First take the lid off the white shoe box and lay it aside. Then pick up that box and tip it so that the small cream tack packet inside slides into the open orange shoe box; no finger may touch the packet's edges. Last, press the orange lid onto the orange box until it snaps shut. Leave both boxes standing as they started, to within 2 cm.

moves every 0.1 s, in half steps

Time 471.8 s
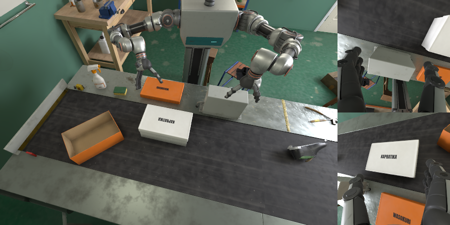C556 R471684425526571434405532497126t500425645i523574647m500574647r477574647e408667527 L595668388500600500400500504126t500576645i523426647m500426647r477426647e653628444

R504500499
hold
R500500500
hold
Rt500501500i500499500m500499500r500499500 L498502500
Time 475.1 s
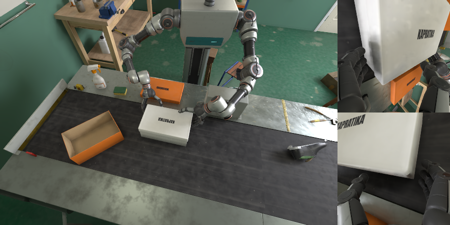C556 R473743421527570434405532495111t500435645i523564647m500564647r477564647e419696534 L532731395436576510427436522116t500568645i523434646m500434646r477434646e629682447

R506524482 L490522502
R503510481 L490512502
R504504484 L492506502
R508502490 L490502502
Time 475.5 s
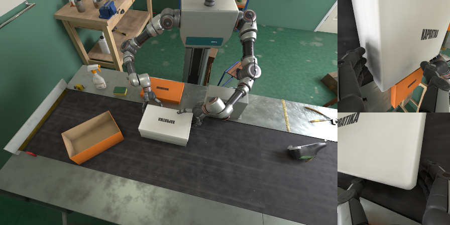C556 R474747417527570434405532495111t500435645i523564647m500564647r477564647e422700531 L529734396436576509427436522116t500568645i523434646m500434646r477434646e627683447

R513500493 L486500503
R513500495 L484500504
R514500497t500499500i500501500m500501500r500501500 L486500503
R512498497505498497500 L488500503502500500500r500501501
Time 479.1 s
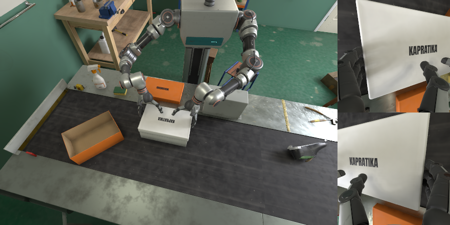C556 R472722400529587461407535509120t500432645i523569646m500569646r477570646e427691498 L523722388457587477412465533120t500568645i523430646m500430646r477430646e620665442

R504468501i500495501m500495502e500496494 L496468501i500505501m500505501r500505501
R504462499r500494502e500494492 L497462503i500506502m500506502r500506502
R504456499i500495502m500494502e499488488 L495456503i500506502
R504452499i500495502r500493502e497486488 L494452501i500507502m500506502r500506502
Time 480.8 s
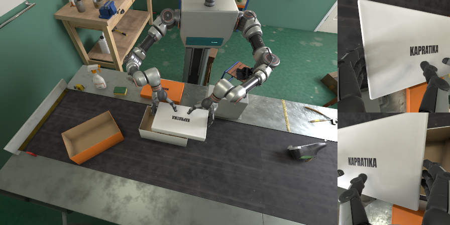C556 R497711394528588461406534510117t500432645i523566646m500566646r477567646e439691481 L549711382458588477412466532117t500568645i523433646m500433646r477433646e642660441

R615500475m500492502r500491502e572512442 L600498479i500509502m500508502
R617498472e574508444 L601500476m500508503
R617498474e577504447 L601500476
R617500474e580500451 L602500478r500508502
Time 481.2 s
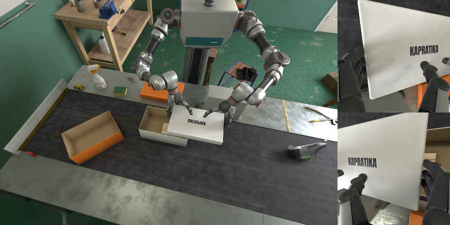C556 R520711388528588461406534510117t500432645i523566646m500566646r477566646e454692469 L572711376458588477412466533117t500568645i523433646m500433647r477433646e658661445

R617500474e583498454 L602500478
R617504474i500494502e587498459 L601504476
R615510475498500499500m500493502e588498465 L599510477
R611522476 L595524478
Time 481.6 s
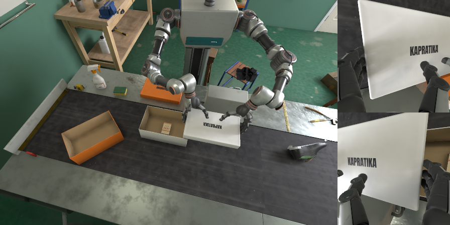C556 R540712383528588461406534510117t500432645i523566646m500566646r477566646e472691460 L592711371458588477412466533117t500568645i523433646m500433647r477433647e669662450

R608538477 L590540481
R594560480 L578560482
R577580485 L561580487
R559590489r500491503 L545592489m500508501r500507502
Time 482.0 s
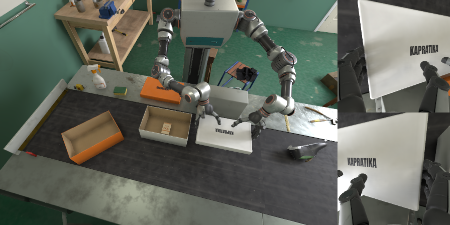C556 R560722379527588461406533510117t500432645i523566647m500567646r477567646e488692457 L612722367457588478412466533117t500568645i523433646m500433647r477434647e674668454

R548592492e545534515 L533594492
R536586495 L520586497m500508501
R524572498 L506572500
R512554499 L496554501
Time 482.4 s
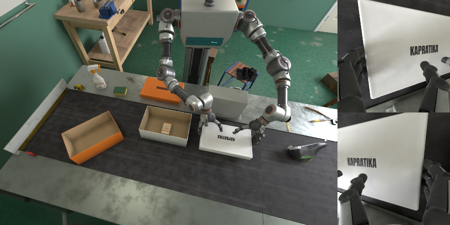C556 R568743377527588461406533510117t500432645i523566647m500566646r477567647e495698460 L620742365457588478412465533116t500568645i523434647m500434647r477434647e671677456

R509536502m500493503 L490538502i500508502
R505522503t500499500i500496502m500494503r500492502 L494524501t500501500i500507503m500506502r500505502
R499508502 L500510500i500506503m500505502
R493502504t500498500i500497502m500496502r500494502 L506502499t500502500i500504502m500503502r500503502
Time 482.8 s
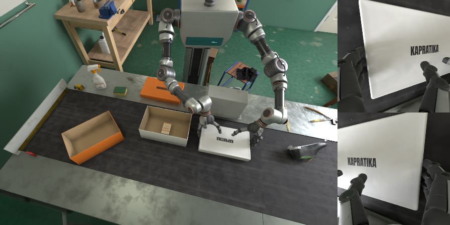C556 R568748377528588461406534509117t500431645i523565648m500565648r477565647e495700461 L621748365457588477412466533116t500569645i523435648m500435647r477435648e669680456

R489502505i500499501 L512500497500502502500r500501501
R490484502i500502500m500499500r500498501 L510484498i500501500m500500501r500499500
R494456500i500504498m500504498r500503499 L506456499i500497499m500496499r500496499
R498428500i500504498m500506498r500506498 L504428499i500494498m500495498r500495498
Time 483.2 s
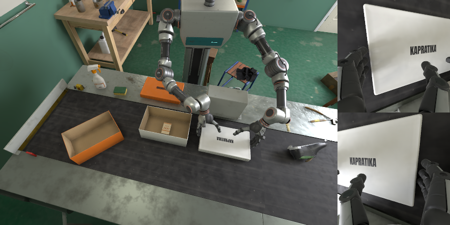C556 R566745378528587460407535509115t500430645i523565648m500563649r477561649e492699461 L622745364457587478413465533116t500570645i523438649m500437648r477436648e671678456

R499408502r500507498e492474484 L502408501
R498398500e495468481 L500396502m500497499
R500394498e498460476 L500394500
R500392498 L500392498
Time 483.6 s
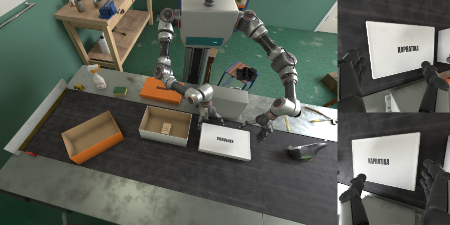C556 R566722378529587460407535509121t500430645i523568647m500568647r477568647e490692457 L623722364457587478412465533121t500570645i523432647m500432647r477432647e676668455

R500392500 L502392500
R500392500 L502390500i500499500
R500392500 L500390500
R500392500e511444479 L500392500
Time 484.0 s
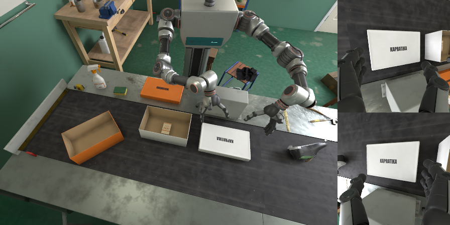C556 R566698378529587460407535509121t500430645i523568647m500568647r477568647e490680451 L623698364456587478413465533121t500570645i523431647m500431647r477431647e678657454

R500394500e513444480 L500396500
R500404500e512446482 L502406500
R500420500 L502420500
R500444498 L500444498
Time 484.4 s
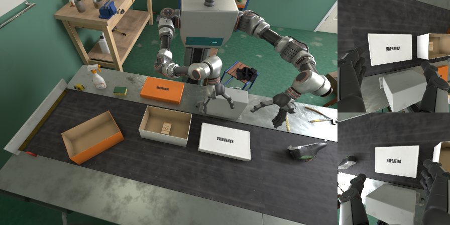C556 R565679378529587460407535509121t500430645i523568647m500568647r477568647e493668447 L623679364456587478413465533121t500570645i523431647m500431647r477431647e677647453

R500476498 L498476499
hold
hold
L500500500
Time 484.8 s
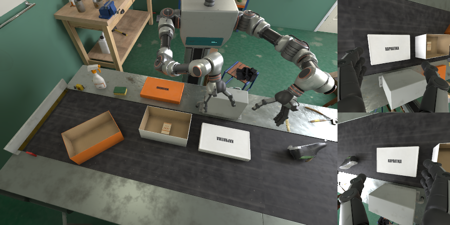C556 R565674378529587460407535509121t500430645i523568647m500568647r477568647e493666447 L623674364456587478413465533121t500570645i523431647m500431647r477431647e676645452

R500500502
hold
hold
L500500500
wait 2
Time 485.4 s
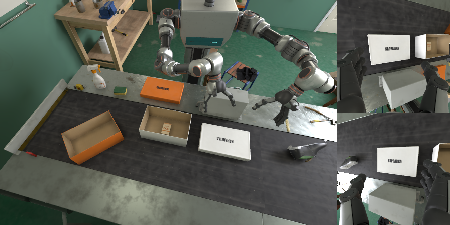C556 R565674378529587460407535509121t500430645i523568647m500568647r477568647e493666447 L623674364456587478413465533121t500570645i523431647m500431647r477431647e676645452

B499499504
B499495515
B498489531
B496484547
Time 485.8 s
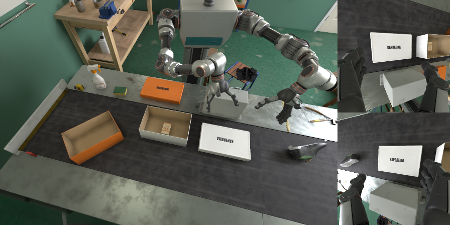C556 R571674378531587462406535505121t500430645i523568647m500568647r477568647e496666444 L629674368458587476411465529121t500570645i523431647m500431647r477431647e678645458

B496480558
B494478565
B492477568
B491478567
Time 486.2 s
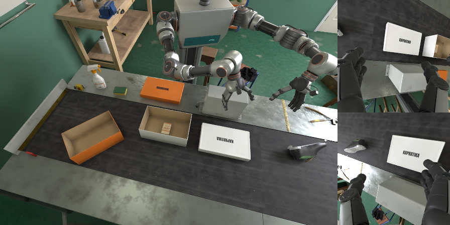C556 R595674386537587468407535487121t500430645i523568647m500568647r477568647e509666436 L654674386463587468407465512121t500570645i523431647m500431647r477431647e685645484

B491481561
B492485550
B494490536
B497494520
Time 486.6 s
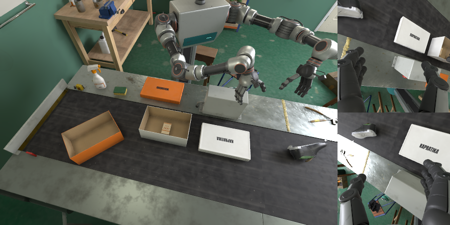C556 R613674397541587474410535473121t500430645i523568647m500568647r477568647e520666432 L671674406468587463406465497121t500570645i523431647m500431647r477431647e687645508

hold
hold
hold
hold
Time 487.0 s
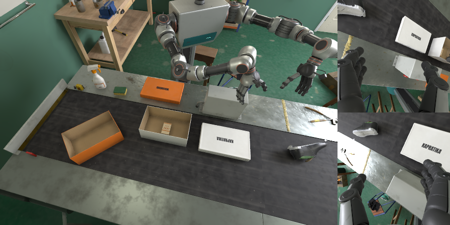C556 R614674397542587475411535472121t500430645i523568647m500568647r477568647e521666432 L672674407468587463407465496121t500570645i523431647m500431647r477431647e687645509

hold
R477508503508512503500t500501500m500501500 L497500508500504502500t500499500
R453516505513522506500t500506502i500497501m500498501r500497501 L492502515497508504500t500493502i500503501m500503501r500503501
R440518507517528509500t500502500i500498500m500499500r500498500e463500488 L491504521497512506500t500497500i500502500m500502500r500502500
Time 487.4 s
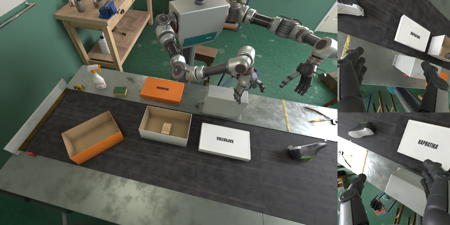C556 R611675398539589476409534478121t500430645i523568647m500569647r477568647e519667431 L672674408467587463407464498121t500570645i523431647m500431647r477431647e688646511

R438518509519532509500t500504500i500495500m500497500r500496500e456486483 L490504525497512506500t500496500i500504500m500505500r500505500
R436520508517532509500t500502499r500497499e450482482 L490504525497512506500t500498499i500504499
R434520508517532511500t500502499i500496500m500495499r500496500e448480484 L490504523499512508500t500495500i500506500m500506500r500506500
R434520508517534511500t500502499i500496500m500497499r500496500e452474484 L490504523497514508500t500492500
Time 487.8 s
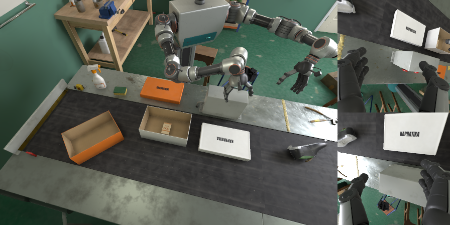C556 R595680400527594479405529508113t500434645i523563647m500565647r477564647e508665428 L669675414459584465409459509110t500565645i523437647m500437647r477437647e691649515

R436520506517534511500t500502500i500495500m500495500r500495500e452474486 L490504523497512508500t500491500i500507500m500506500r500506500
R436520506515532510500t500503500m500496500e451474488 L490504523497512508500t500492500i500504500
R436520508514534512500t500506500i500495500m500495500r500496500e453472491 L490504523497512506500t500493500i500506500m500506500r500506500
R436522508512534512500t500504500i500495500r500496500e453470493 L490504523497512506500t500494500i500504500
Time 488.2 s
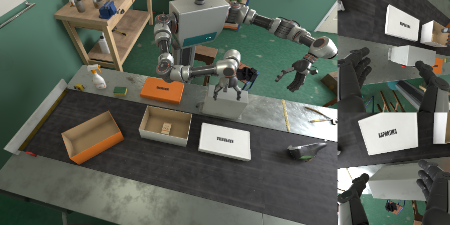C556 R581685402515598484408519535104t500438645i523558647m500559647r477559647e497659425 L667676419452581466412456518095t500556645i523443647m500443647r477443647e693652518

R436520508512534512500t500505500i500495500m500496500r500495500e452472495 L490504523495512507500t500494500i500507500m500506500r500506500
R436520508510534514500t500502500i500495500m500496500e458468496 L491504521495512507500t500494500i500504500
R436520506508534513500t500505500i500495500m500495500r500495500e458466497 L491504521497512508500t500494500i500506500m500506500r500506500
R436520506508534513500t500506500i500496500m500495500r500495500e458466499 L490504523495512507500t500494500i500505500
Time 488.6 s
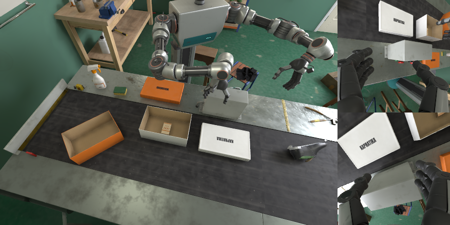C556 R567690403502599489419508559095t500442645i523552647m500555647r477554647e486652424 L665677424445577468417452527083t500550645i523449647m500449647r477449647e694655522

R436522508508534513500i500495500m500495500r500495500e464464500 L490504523495510507500t500494500i500507500m500506500r500507500
R438522509506534515500t500508500i500496500m500495500r500495500e462466500 L490506523495510507500t500494500m500510500r500504500
R436520508506534515500t500505500i500495500m500495500r500495500e465476503 L490504523495512507500t500494500i500507500m500507500r500507500
R436520508504534515500i500496500m500495500r500495500e467480505 L490504523495512507500t500494500
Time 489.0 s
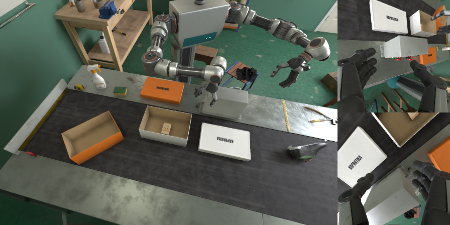C556 R554694405491599494435499576085t500448645i523548647m500550647r477549647e477646425 L663677428440573469421450535071t500545645i523455647m500456647r477454647e696658527

R436522508501534516500t500504500i500495500m500495500r500495500e469480505 L490504523495510507500t500494500i500507500m500505500r500507500
R436522508501534516500t500502500i500496500m500495500r500495500e471478506 L490506523495510507500t500497500m500505500
R436522508501534516500t500505500i500495500m500495500r500495500e473482506 L490504523493512507500t500494500i500507500m500507500r500507500
R438520507500534516500i500496500m500495500r500495500e475484506 L488504522493512507500
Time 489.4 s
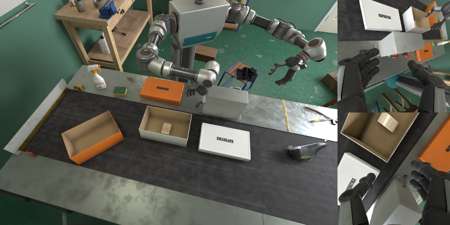C556 R538699407477597500460491591075t500451645i523543647m500544647r477543647e470641426 L660678434433568472428447545059t500539646i523462647m500462647r477461647e697661531

R438520507497534518500t500506500i500495500m500495500r500495500e477482506 L490504523495510507500t500493500i500507500m500507500r500507500
R436522508497532518500t500509500i500496500m500495500r500496500e477488506 L490504523495510507500
R436522508497532518500t500506500i500495500m500495500r500495500e472492508 L490504523493510509500t500494500i500507500m500507500r500507500
R436522508495532519500i500496500m500495500r500496500e479490507 L490504523493510509500t500494500
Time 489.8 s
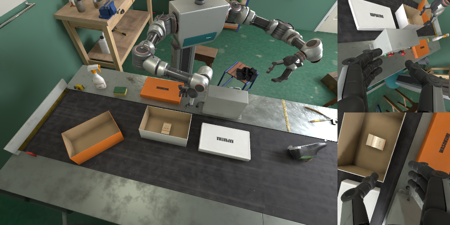C556 R524704409465594505486490598062t500459645i523538647m500538647r477538647e464639428 L658679439427563474435446553047t500533646i523469647m500469647r477468647e698664535

R438520509493532519500t500505500i500495500m500495500r500495500e481484507 L490504523493510507500t500494500i500507500m500508500r500507500
R438522509493532519500t500505500i500496500m500495500r500496500e481488507 L490504523493510507500t500494500r500506500
R436522508493530519500i500495500m500495500r500495500e481494507 L490506523493508507500t500493500i500505500m500506500r500506500
R440520507493528519500t500505500i500496500m500496500e485494506 L491504521493508507500t500493500i500505500m500506500r500506500
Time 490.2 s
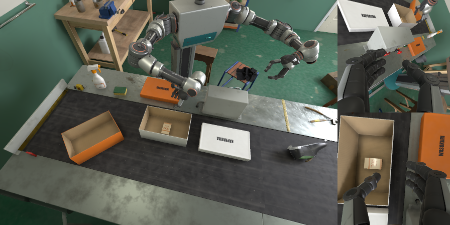C556 R509709411454588510511495599052t500463645i523533647m500533647r477533647e460636430 L656680444422557475441446560033t500527646i523475647m500476647r477475647e699667539

R448518506491526517500t500505500e491488505 L491504519495508507500t500493500i500505500m500506500r500506500
R469510503494514511500t500507498i500497499m500497499r500497499e493492503 Li500505500r500505500
R490504500499504504500t500502500i500499500m500499500r500499500 L499502504500502502500t500493498i500504499m500504499r500504499
R500500500t500505499i500497500m500497500r500497500 L500500500t500488495i500506498m500506498r500506498
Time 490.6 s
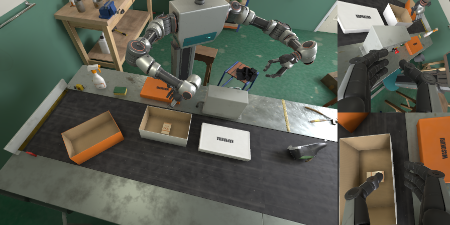C556 R502711412448585512523500597044t500468645i523530646m500530646r477530646e458635430 L654680447419554477445446564020t500520645i523480647m500482647r477481647e699668541

R502500500t500500501i500500501m500500501r500500501 Lt500500499i500502500m500501500r500501500
hold
Rt500499500i500501500m500501500r500501500 Lt500505502i500499501
Lm500498500
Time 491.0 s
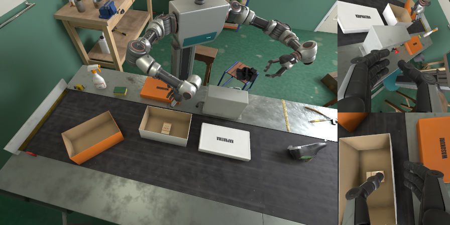C556 R502711412448585512523500597044t500469645i523529647m500530647r477530647e458635430 L654680447419554477445446564018t500519644i523482647m500483647r477482647e699668541

L500502498m500499500
hold
hold
hold
R500528498t500502500i500499500m500499500r500499500
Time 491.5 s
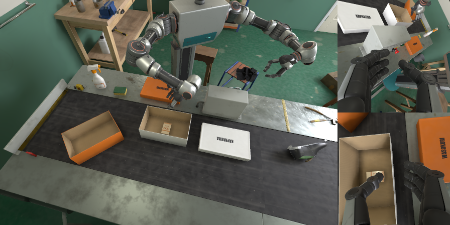C556 R502711412448585512523500597044t500468645i523530647m500530647r477530647e458635430 L654680447419554477445446564019t500519645i523482647m500482647r477482647e699668541

R499558494498498500500t500508498i500496499m500496499r500496499
R499574494t500505500i500495500m500495500r500495500
R499578496t500504500i500495500m500495500r500495500
R498578498t500503501i500496500m500496500r500496500
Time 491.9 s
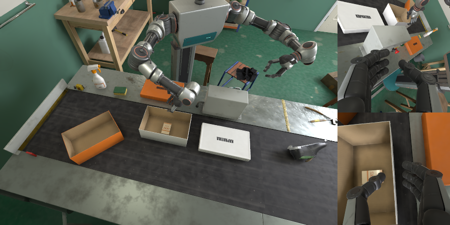C556 R502726411448585511522500598035t500473644i523526646m500526647r477526646e461643429 L654680447419554477445446564019t500519645i523482647m500482647r477482647e699668541

R500574500t500504501i500495500m500495500r500495500
R500570502i500495500m500495500r500495500
R500562502t500505500m500495500r500495500
R500538500t500505500i500495500m500495500r500495500
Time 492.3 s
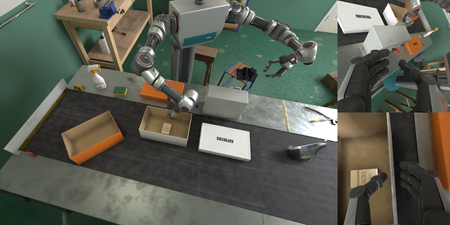C556 R502741411448585512522500598026t500477645i523520646m500521647r477520646e464651428 L654680447419554477445446564019t500519645i523482647m500482647r477482647e699668541

Rt500505500i500495500m500495500r500495500
R500500500t500505500i500495500m500495500r500495500
Rt500505500i500495500m500495500r500495500
Rt500505500i500495500m500495500r500495500
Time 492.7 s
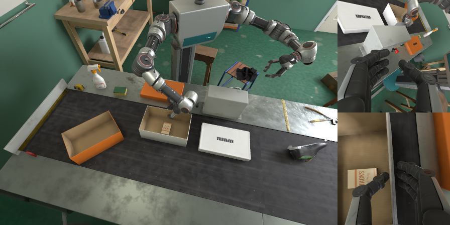C556 R502743411448585511522500598015t500482645i523515646m500515647r477515647e464652428 L654680447419554477445446564019t500519645i523482647m500482647r477482647e699668541

Rt500505500i500495500m500495500r500495500
Rt500505500i500495500m500495500r500495500
Rt500505500i500495500m500495500r500495500
Rt500505500i500495500m500495500r500495500
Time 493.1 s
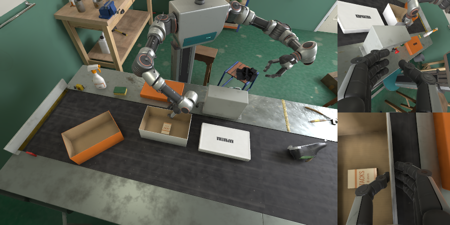C556 R502743411448585511522500598005t500487645i523510647m500510647r477510647e464652428 L654680447419554477445446564019t500519645i523482647m500482647r477482647e699668541

Rt500503500i500495500m500495500r500495500
R500492500t500503498i500499499m500499499r500499499
R500482500t500512494i500495497m500495497r500495497
R500470500498500500500t500521488i500491495m500491495r500490495e496474499
